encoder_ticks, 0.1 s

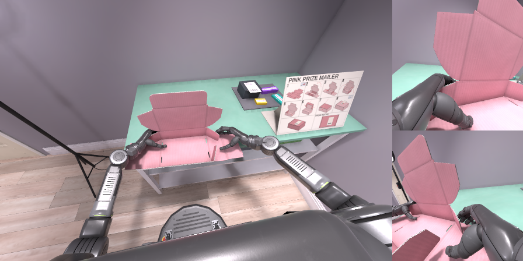R joints 0 49 -17 102 111 -30 -17, 422 -197 841, 7 82 -57, 96 10 26, 68, tips 15 6 125, 20 90 125, 4 88 125, -12 89 122, -28 91 109. L joints 9 15 -9 90 83 -40 -19, 496 81 827, 15 -84 -53, -92 8 -39, 75, tips 23 -2 123, 21 -92 126, 4 -92 126, -12 -93 122, -27 -95 107. Torso joints 305. Base. Head -10 50. Camera 78 -14 1390, 61 -11 -78, -17 -98 0
2045,2601,1851,3205,3314,1710,1853,68,15,6,125,20,90,125,4,88,125,-12,89,122,-28,91,109,2151,2217,1940,3070,2995,1588,1829,75,23,-2,123,21,-92,126,4,-92,126,-12,-93,122,-27,-95,107,305,0,0,2048,1935,2617

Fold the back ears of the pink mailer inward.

2050,2601,1847,3203,3313,1707,1855,67,15,5,125,22,87,125,4,88,125,-12,89,122,-28,91,109,2145,2199,1945,3036,3039,1583,1767,86,11,10,120,21,-92,126,4,-92,126,-12,-93,122,-28,-95,107,304,0,0,2048,1935,2617
